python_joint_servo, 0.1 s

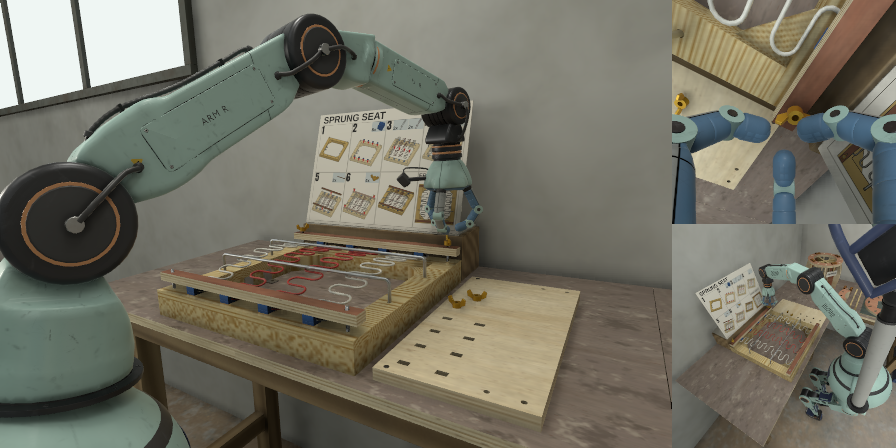R joints 17 42 53 2 72 -17, 606 -187 99, 1 -3 -100, 100 1 1, 24, tips 0 -20 132, 17 10 132, -17 10 132. Torso joints 152. Base. Camera -234 -480 283, 81 56 -18, 56 -83 -4
arm.servo_j([0.289, 0.741, 0.927, 0.030, 1.265, -0.298])
arm.gripper.move(0.024)
arm.move_thumb(0.000, -0.020, 0.132)
arm.move_index(0.017, 0.010, 0.132)
arm.move_middle(-0.017, 0.010, 0.132)
torso.move(0.152)
base.move(0.000, 0.000, 0.000)

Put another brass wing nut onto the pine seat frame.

arm.servo_j([0.332, 0.683, 1.023, 0.046, 1.233, -0.431])
arm.gripper.move(0.025)
arm.move_thumb(0.000, -0.021, 0.132)
